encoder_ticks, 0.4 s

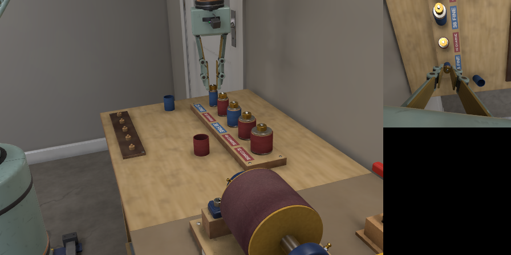R joints 73 34 103 0 43 -58, 244 -725 908, 0 0 -100, 26 97 0, 24. Torso joints 19. Base. Camera -929 -315 1300, 88 -24 -41, -29 -95 -6
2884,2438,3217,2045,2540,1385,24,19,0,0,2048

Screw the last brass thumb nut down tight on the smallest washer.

2883,2437,3219,2044,2535,1807,11,19,0,0,2048
